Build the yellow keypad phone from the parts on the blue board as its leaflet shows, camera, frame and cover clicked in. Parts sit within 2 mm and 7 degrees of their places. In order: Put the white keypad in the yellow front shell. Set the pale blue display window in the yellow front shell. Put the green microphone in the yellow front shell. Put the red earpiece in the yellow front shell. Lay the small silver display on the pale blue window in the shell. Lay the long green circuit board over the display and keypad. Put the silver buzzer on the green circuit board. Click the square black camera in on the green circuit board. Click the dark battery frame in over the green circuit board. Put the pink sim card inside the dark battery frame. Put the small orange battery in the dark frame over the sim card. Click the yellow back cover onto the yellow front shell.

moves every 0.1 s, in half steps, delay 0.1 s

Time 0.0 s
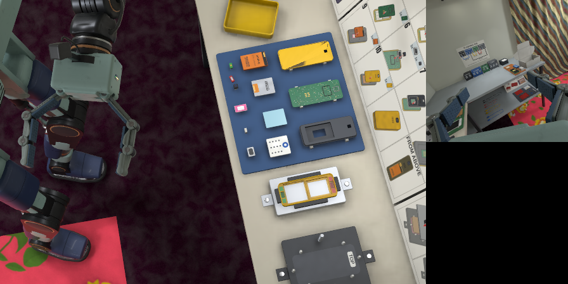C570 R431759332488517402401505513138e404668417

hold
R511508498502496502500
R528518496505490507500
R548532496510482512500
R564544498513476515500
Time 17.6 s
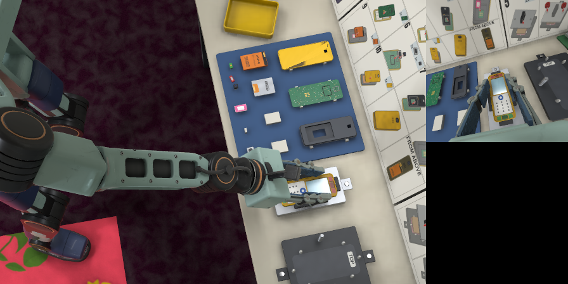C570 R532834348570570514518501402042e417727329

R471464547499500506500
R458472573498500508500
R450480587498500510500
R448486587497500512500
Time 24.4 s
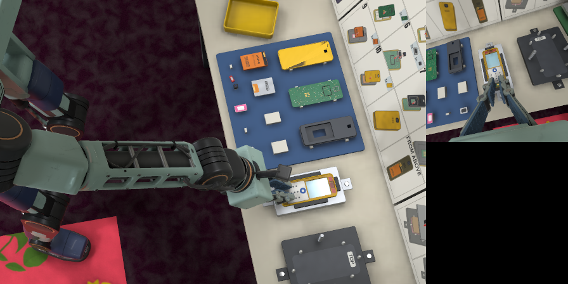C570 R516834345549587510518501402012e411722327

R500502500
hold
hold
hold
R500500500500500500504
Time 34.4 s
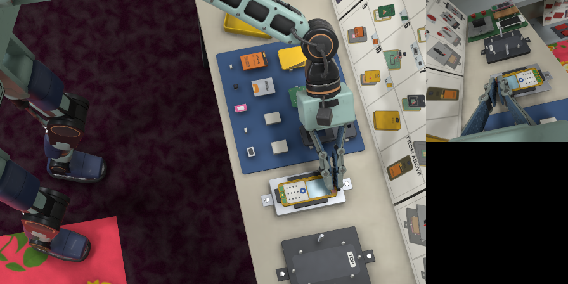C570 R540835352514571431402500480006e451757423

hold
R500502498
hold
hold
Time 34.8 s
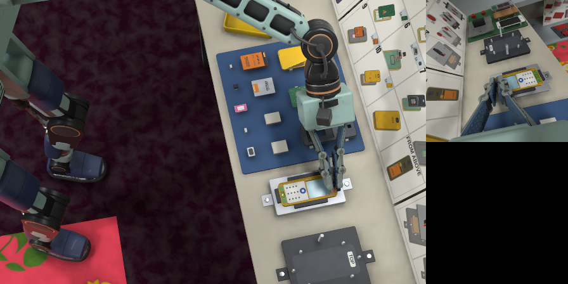C570 R540835352514571431402500480006e451757423

hold
R500500500500500500504
hold
hold
hold
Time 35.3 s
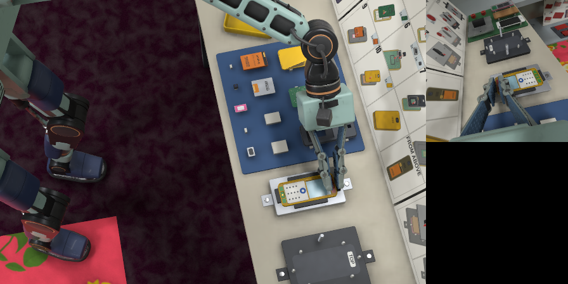C570 R540836351514571431402500480010e451757423

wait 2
R496486507500496500537
R491472514500490500500
R484468525500480500500
R478476534500470500500
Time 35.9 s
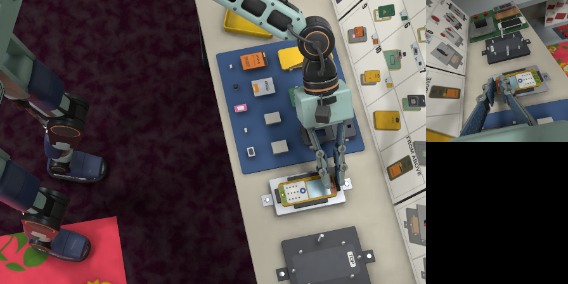C570 R540832353517571432403500476019e450753427

R473484541500464502500e465436576
R470488543500464502500e467436558
R473492541500466500500e471434541
R473496541500466500500
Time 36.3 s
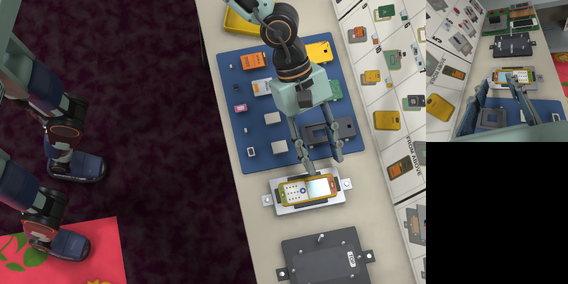C570 R535828361533571438412500453047e443739443

R473498541500464502500
R472498543502464502500
R472498543502464502500
R472500543502464500500
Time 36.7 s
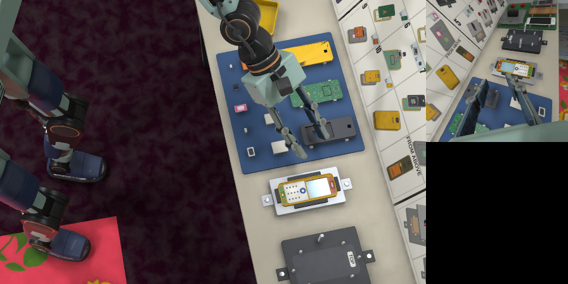C570 R528827370549571449428500431047e438722445

R472500543500464500500
R472500543500464500500
R475502542502464502500
R475504542502464502500e500454445
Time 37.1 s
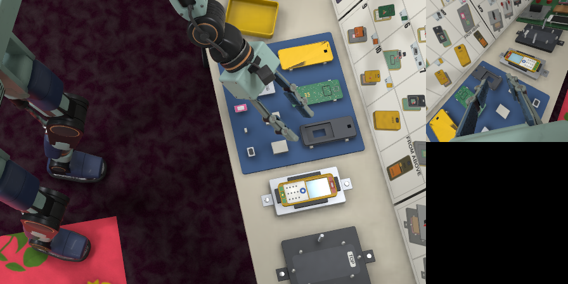C570 R523827378560570461446500416047e436708438

R472504543502464500500
R472504545502464500500
R474506544502462500500
R473510541502462500500
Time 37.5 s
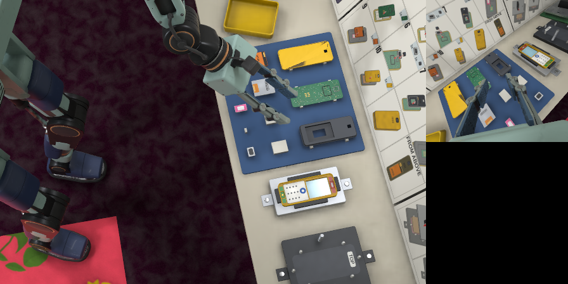C570 R517827388568571479470500405047e435700428

R473512541502464500500
R473514541500466500500
R475516538500468502500
R479520530502472502500
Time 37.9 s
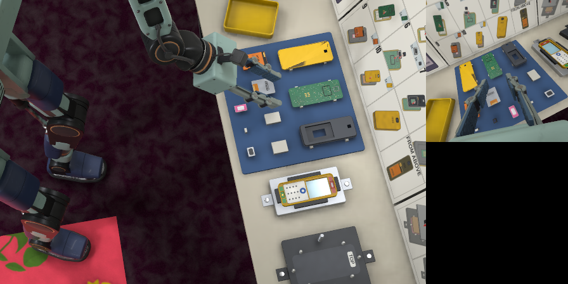C570 R510829398571570500501499400047e436699423

R485520523502478500500
R488520516502486500500
R494512507
R498504502500498500500
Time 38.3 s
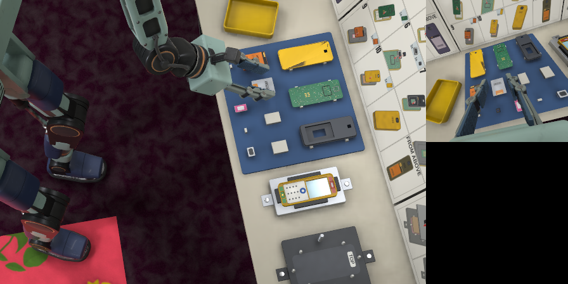C570 R507833403570571511516500401047e439701420

hold
hold
hold
R502506498
R505512497
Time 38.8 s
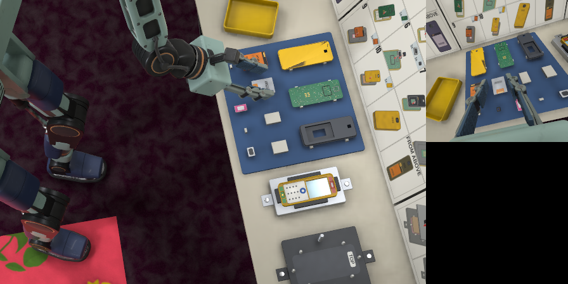C570 R506834404569571513518500402047e439702420

R503514497500500498500
R502510498
hold
R500502500
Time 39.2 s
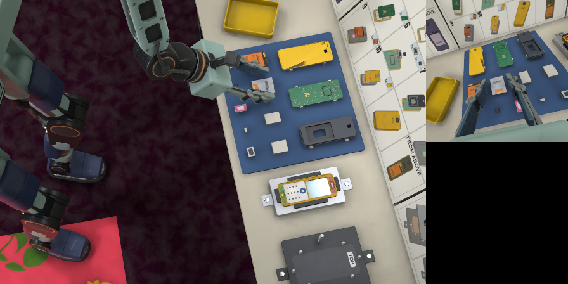C570 R507837403570570513518500402047e441704420

R498500500500500500485
hold
R500500500
hold
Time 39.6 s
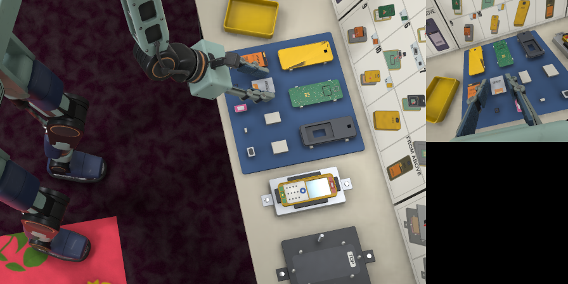C570 R507837403570570513518500402044e441705420

hold
hold
R500486498
R504472493
R512462472
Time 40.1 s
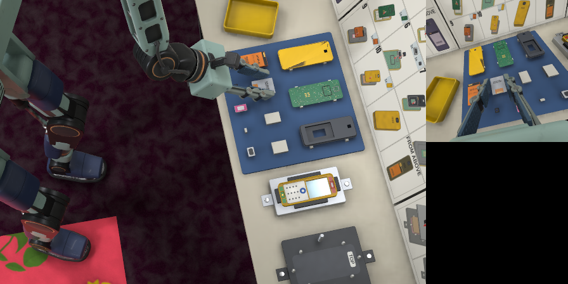C570 R507836403570570513518500402035e440704420

R523462450
R534468428
R539478414
R542486409502498500500
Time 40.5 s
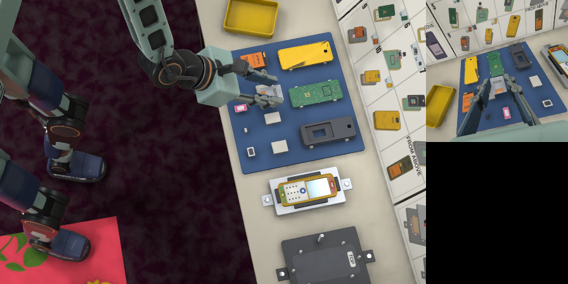C570 R512828393570570513518500402035e439698412

R543492407
R540496408
R540502410
R543506407
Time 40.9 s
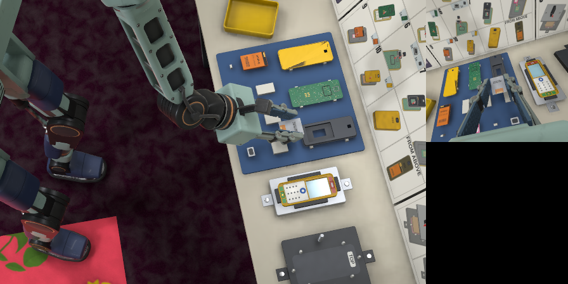C570 R520826376569570514519501402035e441701396

R542512411
R536518420500500500500
R528524437
R519524459
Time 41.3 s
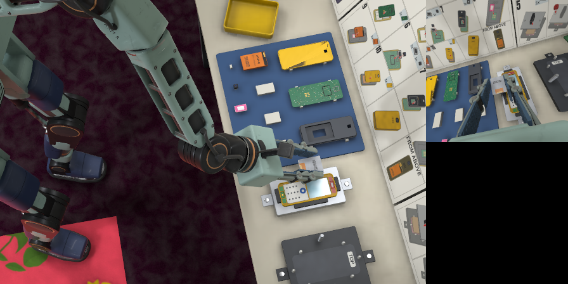C570 R529829355569571515520502402035e444709384

R513522476
R506516491
R500510498
R500506500
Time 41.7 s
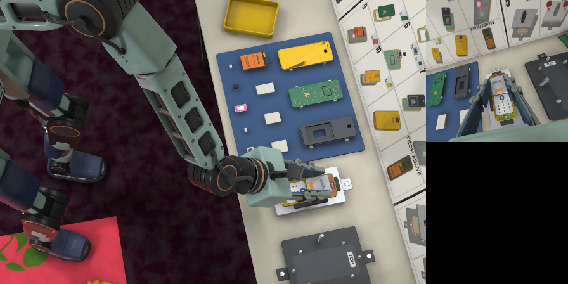C570 R532834348569571515519502402035e446716379

R500504500
hold
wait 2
R500500498498500500500
R502498498
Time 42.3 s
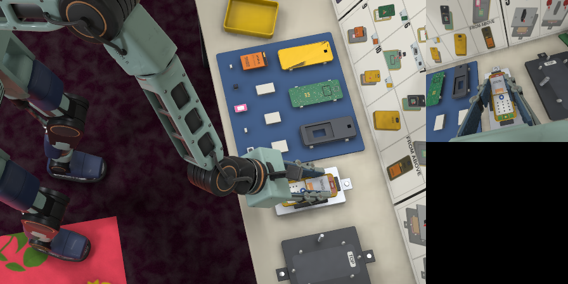C570 R532834348570570515519501402035e446716379

R502500498
hold
hold
hold
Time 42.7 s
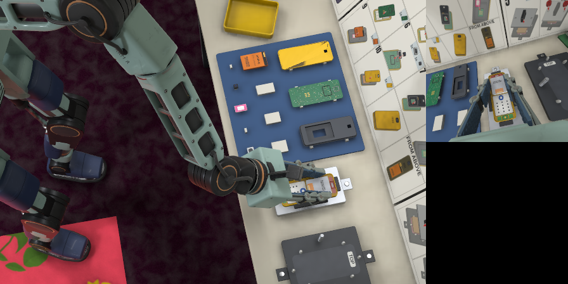C570 R533834348570570514519500402035e446716380

hold
R500500500500500500510
R500500500500500500506
hold
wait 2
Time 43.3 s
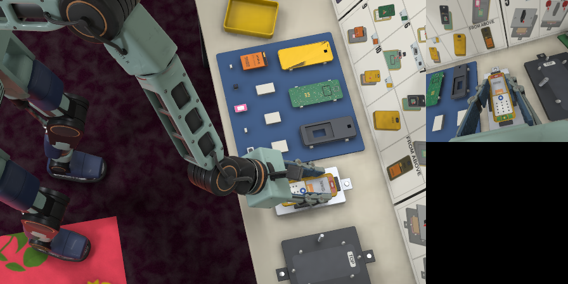C570 R533834348570570514519500402042e446716379

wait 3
R500486508500500500514
R500472518
R500468545500500498500
R502474574
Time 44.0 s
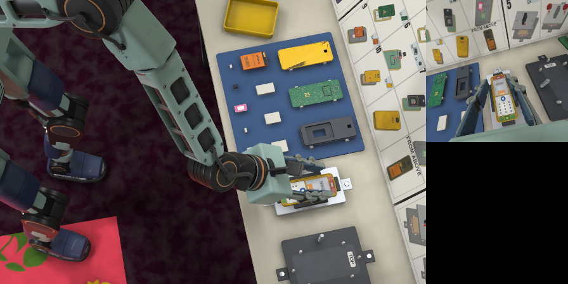C570 R533831350570570514519500402051e446714381

R503482591500500498500
R502488595
R502496597500500498500
R503502601501500496500
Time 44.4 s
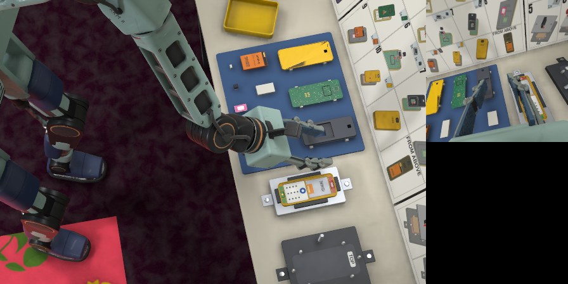C570 R533827365571569514519500402055e444707392

R503508599
R502512595500500498500
R501520580500500498500
R502524566
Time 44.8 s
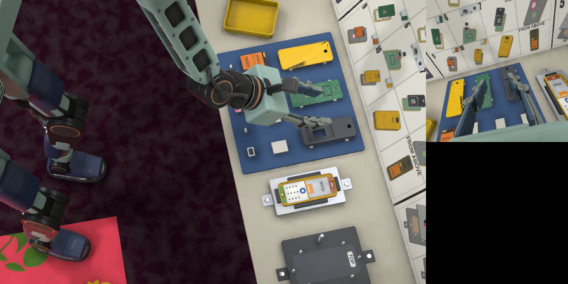C570 R533828389572568514519500402055e444706405

R501524543500500498500
R501520523
R500514510
hold
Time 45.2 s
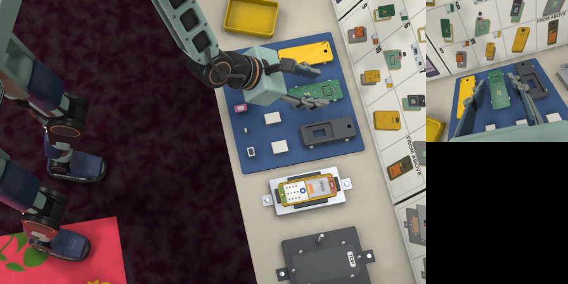C570 R534833399573567514519500402055e445710413

hold
hold
R500506500
R500514502500498498500
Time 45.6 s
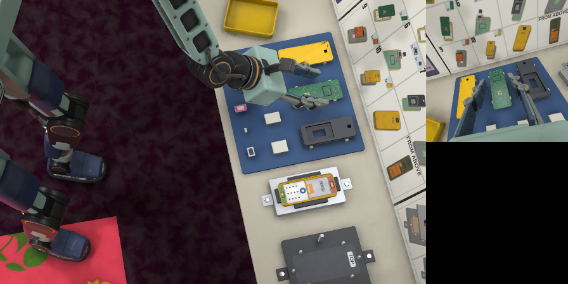C570 R534834399573567514519500402055e445711414

R502518502
R502514500
hold
R498502500
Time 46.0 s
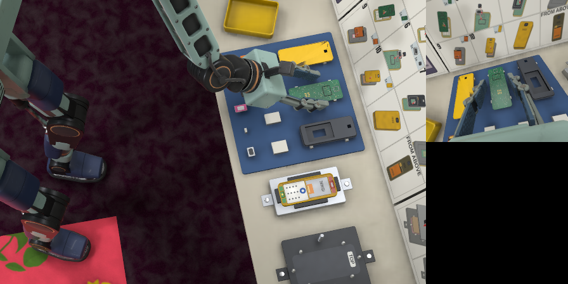C570 R534837400574566515520500402055e446714414

R498500500500500500485
hold
hold
hold
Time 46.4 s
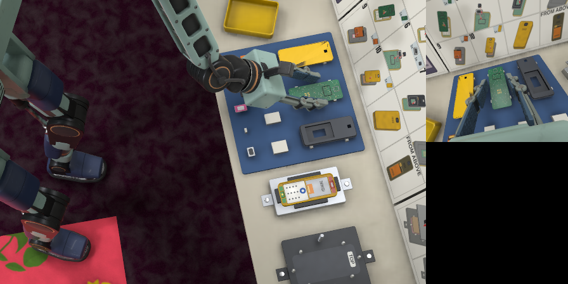C570 R534837400574566515520500402049e447714414

hold
hold
R500486498
R499470494
R496460471
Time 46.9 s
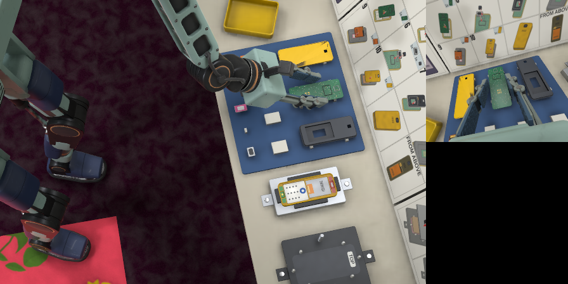C570 R534835399574566515520500402044e446713414

R492460443
R490466416
R487478401
R486488393e500494424
